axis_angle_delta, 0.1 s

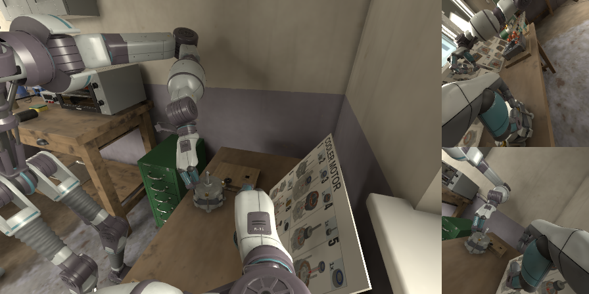R 771 -64 170, -9 56 -82, -14 81 57, 19, tips 24 31 133, 25 86 135, 8 54 93. L 553 122 78, 16 7 -98, -39 92 0, 0, tips 25 -46 134, 27 -70 136, 9 -55 80. Base. Camera 811 -359 535, -27 82 -51, 96 28 -4

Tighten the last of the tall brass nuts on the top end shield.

right position: 0.0 0.0 0.0; thumb: 0.0 -0.1 0.0; index: 0.0 0.0 0.0; middle: 0.0 0.1 0.0
left position: 0.1 0.0 -0.1; rotation: 0.00 0.00 -1.00 7.5; gripper: 0.1; thumb: 0.2 -1.9 -1.1; index: 0.4 1.7 -1.1; middle: 0.0 0.0 0.0
base: 0.0 0.0 0.0
